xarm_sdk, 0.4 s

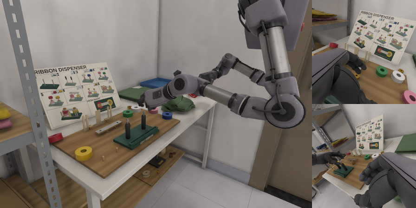R 271 -42 175, -30 81 -50, 94 34 0, 29, tips 15 25 125, 22 69 126, 5 69 125, -13 70 122, -33 70 109. L 392 288 142, 46 -53 -72, -76 -64 -1, 73, tips 15 -3 124, 25 -91 125, 5 -91 125, -11 -40 66, -27 -38 60. Base. Camera -67 932 437, 52 -77 -35, -82 -57 3
right.set_servo_cartesian([270.7, -42.2, 174.6, 179.8, -60.1, 110.2])
right.set_gripper_position(260)
right.move_thumb(14.9, 24.8, 124.7)
right.move_index(22.4, 69.1, 125.5)
right.move_middle(5.0, 69.2, 125.1)
right.move_ring(-12.8, 70.0, 121.8)
right.move_little(-32.9, 70.2, 109.3)
left.set_servo_cartesian([391.7, 288.3, 142.0, -179.1, -44.3, -50.6])
left.set_gripper_position(648)
left.move_thumb(15.1, -2.7, 124.3)
left.move_index(24.5, -91.0, 125.3)
left.move_middle(5.0, -90.9, 125.4)
left.move_ring(-11.3, -39.9, 65.7)
left.move_little(-27.0, -37.6, 59.9)
base.move(0.0, 0.0, 0.0)

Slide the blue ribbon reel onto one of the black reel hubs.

right.set_servo_cartesian([270.5, -42.1, 174.5, 179.8, -60.1, 110.2])
right.move_thumb(14.8, 24.7, 125.1)
right.move_index(22.2, 69.3, 125.5)
right.move_middle(5.0, 68.4, 124.8)
right.move_ring(-13.2, 70.1, 121.8)
right.move_little(-33.1, 70.7, 109.2)
left.set_servo_cartesian([390.5, 245.8, 119.4, -179.5, -44.6, -68.1])
left.set_gripper_position(654)
left.move_thumb(15.2, -2.3, 124.3)
left.move_index(24.6, -91.3, 125.3)
left.move_middle(5.0, -91.3, 125.3)
left.move_ring(-11.3, -39.9, 65.6)
left.move_little(-27.0, -37.6, 60.2)
base.move(0.0, -0.1, 0.0)
